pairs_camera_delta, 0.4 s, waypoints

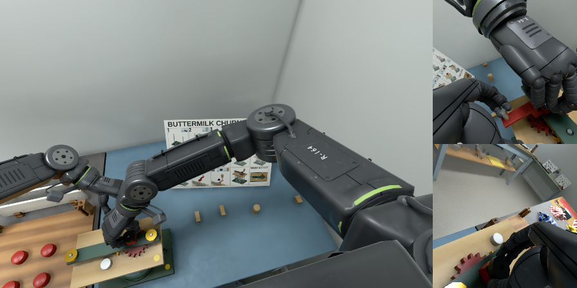R -230 240 532, 0 62 79, -80 47 -37, 26, tips 12 19 105, 20 58 106, 6 57 105, -8 33 55, -18 33 50. L -263 190 567, 11 90 41, -97 19 -15, 39, tips 12 -13 104, 20 -65 106, 5 -65 105, -8 -33 55, -18 -33 50. Base. Camera 808, 0 -62 -79

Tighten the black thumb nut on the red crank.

R: position x=+0 y=+0 z=+0 rotation rx=-0.2 ry=+7.1 rz=+9.1 grip=-20 thumb thumb_x=+4 thumb_y=+36 thumb_z=-15 index index_x=-2 index_y=-19 index_z=-7 middle middle_x=-2 middle_y=-15 middle_z=-7 ring ring_x=+0 ring_y=+0 ring_z=-3 little little_x=+1 little_y=+0 little_z=-2 | L: position x=+1 y=+0 z=+0 grip=+1 thumb thumb_x=+0 thumb_y=+0 thumb_z=+0 index index_x=+0 index_y=+0 index_z=+0 middle middle_x=+0 middle_y=+0 middle_z=+0 little little_x=+0 little_y=+0 little_z=+0 | base forward=+0 left=+0 turn_left=+0.0
